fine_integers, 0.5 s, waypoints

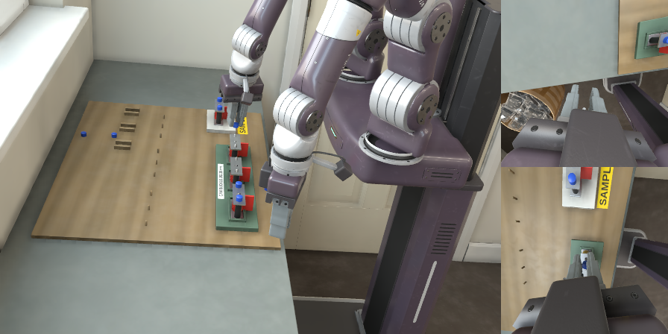R 356 -108 109, 5 -21 -98, -96 -27 1, 13. L 291 367 146, 0 0 -100, -34 -94 0, 24. Base. Camera 448 1184 759, -9 -85 -52, -99 5 11
35602,-10835,10859,23847,-18141,2518,1307,29120,36672,14564,30909,-5358,21,2378,0,0,0

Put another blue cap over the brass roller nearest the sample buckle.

35502,-10439,10524,23795,-18246,2420,14,29119,36669,14564,30913,-5357,24,2378,-2,-4,1
